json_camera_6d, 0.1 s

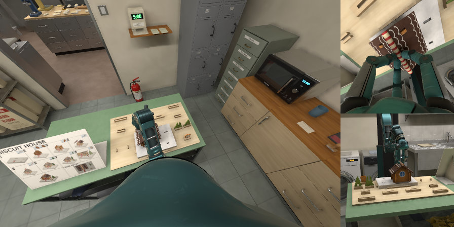R -162 101 722, 2 55 83, 72 57 -39, 8, tips 0 -9 151, 18 10 153, -7 4 152. Base. Camera 820, 0 -59 -81
{"arm": {"position": [-0.162, 0.101, 0.722], "rotation": [0.694, -0.607, 0.387, 0.720, 0.572, -0.393], "gripper": 0.008, "thumb": [0.000, -0.009, 0.151], "index": [0.018, 0.010, 0.153], "middle": [-0.007, 0.004, 0.152]}, "base": [0.000, 0.000, 0.000]}

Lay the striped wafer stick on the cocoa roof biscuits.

{"arm": {"position": [-0.162, 0.101, 0.723], "rotation": [0.694, -0.607, 0.387, 0.720, 0.572, -0.394], "gripper": 0.014, "thumb": [0.000, -0.018, 0.151], "index": [0.017, 0.009, 0.151], "middle": [-0.013, 0.008, 0.151]}, "base": [0.000, 0.000, 0.000]}
